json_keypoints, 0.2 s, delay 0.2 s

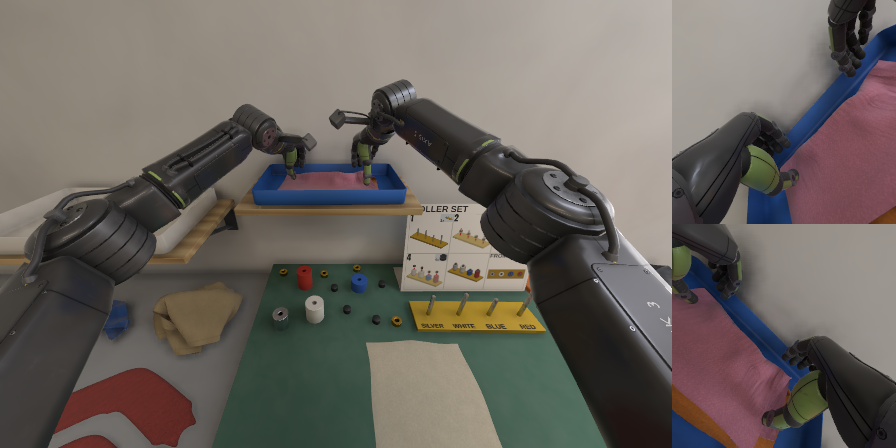R 725 -66 403, 19 0 -98, 96 21 18, 79, tips 15 0 124, 21 94 125, 4 94 125, -12 94 122, -27 93 108. L 754 114 399, 41 0 -91, -88 27 -40, 32, tips 15 -24 125, 21 -70 125, 4 -71 125, -12 -71 122, -28 -73 109. Base. Head 0 32. Camera 113 1 613, 85 0 -52, 0 -100 0
{"right": {"points": [702.3, -66.4, 521.3, 677.3, -76.8, 394.3, 772.6, -55.8, 412.7], "thumb": [14.8, -0.2, 124.5], "index": [21.0, 94.0, 125.2], "middle": [3.9, 94.2, 125.1], "ring": [-12.4, 94.3, 122.1], "little": [-27.2, 93.3, 107.6]}, "left": {"points": [704.6, 113.7, 508.1, 731.4, 120.7, 388.5, 777.1, 106.7, 409.2], "thumb": [14.9, -23.6, 124.6], "index": [21.1, -70.5, 125.3], "middle": [4.1, -70.8, 125.5], "ring": [-12.4, -71.2, 121.7], "little": [-27.8, -72.9, 109.3]}, "base": [0.0, 0.0, 0.000], "head": [0.003, 0.550]}

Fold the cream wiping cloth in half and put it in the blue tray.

{"right": {"points": [689.2, -69.1, 537.2, 673.2, -79.6, 408.8, 767.0, -58.5, 433.8], "thumb": [14.9, -0.3, 124.5], "index": [21.0, 94.2, 125.2], "middle": [4.0, 94.1, 125.1], "ring": [-12.4, 94.5, 122.0], "little": [-27.6, 95.0, 107.3]}, "left": {"points": [702.8, 114.4, 525.8, 726.9, 122.3, 404.9, 778.0, 106.7, 428.1], "thumb": [14.8, -19.8, 124.6], "index": [21.1, -74.0, 125.3], "middle": [4.1, -73.7, 125.5], "ring": [-12.4, -75.1, 121.7], "little": [-27.8, -76.8, 109.3]}, "head": [0.006, 0.551]}
